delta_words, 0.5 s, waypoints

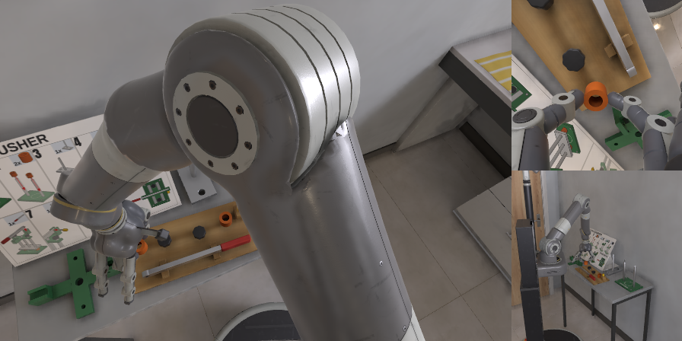R -233 729 196, 0 100 0, -22 0 -98, 29, tips 0 -29 175, 30 113 167, 0 24 178, -30 111 167. Base. Camera 804, 6 87 49, 100 -7 0

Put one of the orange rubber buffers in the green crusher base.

R right 28 up 30 away 22 cw 6 close 15t500502499i500501499m500496499r500499501 B500500500
